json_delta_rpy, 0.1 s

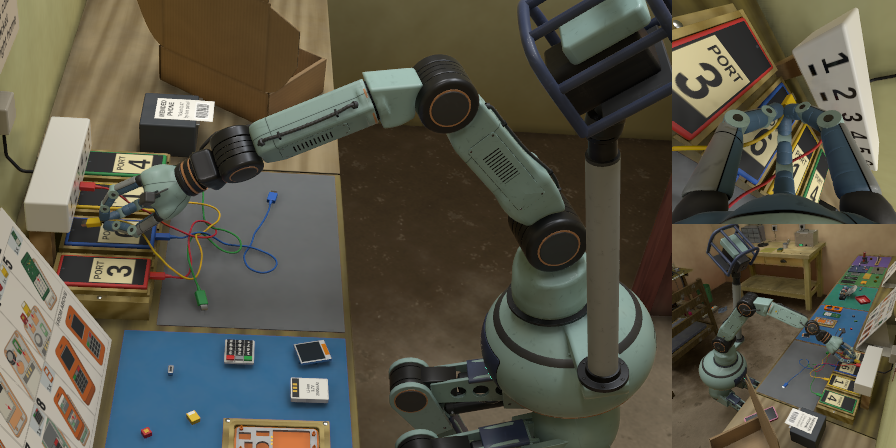R 765 80 101, 83 1 -56, 29 -87 40, 2, tips 0 -9 146, 7 4 145, -8 6 147. Base. Camera 556 1529 1227, -9 -79 -61, -99 5 9

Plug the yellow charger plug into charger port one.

{"arm": {"position": {"x": 0.1, "y": 3.9, "z": 6.8}, "rotation": {"roll": 0.1, "pitch": -0.7, "yaw": -0.1}, "grip": 0.00}}
